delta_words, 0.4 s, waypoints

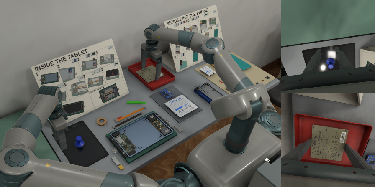R 85 1002 1313, 0 100 0, 60 0 -80, 119. L -303 953 756, 0 100 -1, -59 1 81, 50. Camera 1022, 2 66 75, 100 -3 0

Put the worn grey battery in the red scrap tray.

R right 1 down 3 tipaway 0 close 10 L right 0 tipaway 0
